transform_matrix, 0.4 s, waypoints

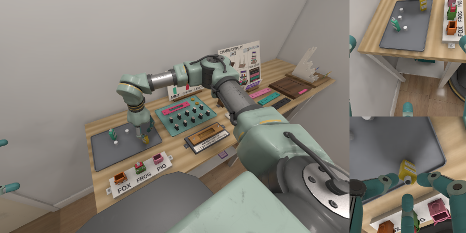R 490 -107 93, 0 0 -100, -88 -47 0, 30, tips 0 -23 146, 20 12 146, -20 11 146. L 450 284 213, 28 -77 -57, -86 -47 21, 142, tips 0 82 147, 71 -41 147, -71 -41 147. Base. Camera 95 -39 577, 60 -36 -72, -51 -86 0
right matrix: 0.472 -0.882 0.003 0.490 -0.882 -0.472 -0.003 -0.107 0.004 -0.001 -1.000 0.093; gripper: 0.030; thumb: 0.000 -0.023 0.146; index: 0.020 0.012 0.146; middle: -0.020 0.011 0.146
left matrix: 0.431 -0.858 0.280 0.450 -0.430 -0.468 -0.772 0.284 0.793 0.212 -0.570 0.213; gripper: 0.142; thumb: 0.000 0.082 0.147; index: 0.071 -0.041 0.147; middle: -0.071 -0.041 0.147
base: 0.000 0.000 0.000

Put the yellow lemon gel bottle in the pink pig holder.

right matrix: 0.471 -0.882 -0.003 0.489 -0.882 -0.471 0.001 -0.108 -0.002 0.003 -1.000 0.078; gripper: 0.018; thumb: 0.000 -0.017 0.146; index: 0.014 0.008 0.146; middle: -0.014 0.008 0.146
left matrix: 0.431 -0.858 0.280 0.450 -0.430 -0.468 -0.772 0.284 0.793 0.212 -0.571 0.213
